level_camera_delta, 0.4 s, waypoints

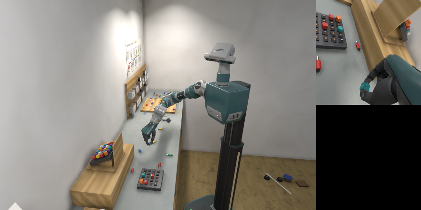R -57 762 1182, 0 100 0, -76 0 -65, 5, tips 15 31 124, 16 59 125, 7 45 63, -10 42 56, -22 42 51. Base. Camera 866, 0 39 92, 100 0 0

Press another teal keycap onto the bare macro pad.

R508500349499461500495t502515495i502485494m500499501r500500500l501500500 B500500500
